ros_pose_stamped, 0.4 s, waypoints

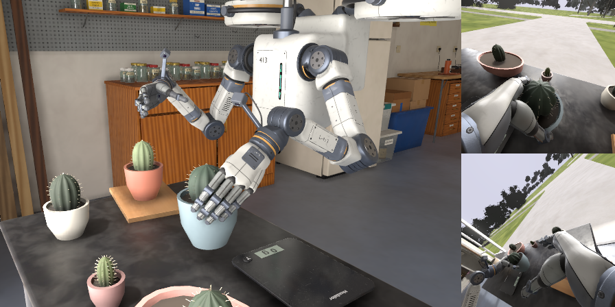R 424 -63 269, -3 97 -23, 100 2 -1, 96, tips 15 -12 123, 21 106 124, 4 106 125, -13 107 122, -28 104 102. L 528 300 129, 40 -50 -77, -78 -63 0, 96, tips 13 7 123, 21 -119 115, 3 -116 119, -13 -114 117, -28 -110 98. Camera 930 913 420, -58 -77 -26, -80 60 1
right_pose: {position: {x: 0.4243, y: -0.0626, z: 0.2693}, orientation: {x: -0.550, y: -0.557, z: -0.431, w: 0.449}}
right_gripper: {position: 0.0960}
right_thumb: {thumb_x: 0.0149, thumb_y: -0.0120, thumb_z: 0.1231}
right_index: {index_x: 0.0211, index_y: 0.1056, index_z: 0.1242}
right_middle: {middle_x: 0.0039, middle_y: 0.1063, middle_z: 0.1253}
right_ring: {ring_x: -0.0126, ring_y: 0.1067, ring_z: 0.1216}
right_little: {little_x: -0.0282, little_y: 0.1043, little_z: 0.1022}
left_pose: {position: {x: 0.5279, y: 0.3004, z: 0.1290}, orientation: {x: 0.850, y: -0.405, z: 0.303, w: 0.148}}
left_gripper: {position: 0.0960}
left_thumb: {thumb_x: 0.0133, thumb_y: 0.0070, thumb_z: 0.1225}
left_index: {index_x: 0.0209, index_y: -0.1189, index_z: 0.1151}
left_middle: {middle_x: 0.0032, middle_y: -0.1162, middle_z: 0.1191}
left_ring: {ring_x: -0.0133, ring_y: -0.1139, ring_z: 0.1171}
left_little: {little_x: -0.0282, little_y: -0.1102, little_z: 0.0982}

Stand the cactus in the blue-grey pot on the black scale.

right_pose: {position: {x: 0.4237, y: -0.0627, z: 0.2695}, orientation: {x: -0.550, y: -0.557, z: -0.431, w: 0.449}}
left_pose: {position: {x: 0.4870, y: 0.3809, z: 0.1461}, orientation: {x: 0.884, y: -0.323, z: 0.317, w: 0.116}}
left_gripper: {position: 0.0943}
left_thumb: {thumb_x: 0.0153, thumb_y: -0.0270, thumb_z: 0.1236}
left_index: {index_x: 0.0209, index_y: -0.0997, index_z: 0.1217}
left_middle: {middle_x: 0.0042, middle_y: -0.1004, middle_z: 0.1220}
left_ring: {ring_x: -0.0124, ring_y: -0.1060, ring_z: 0.1200}
left_little: {little_x: -0.0285, little_y: -0.1117, little_z: 0.0975}
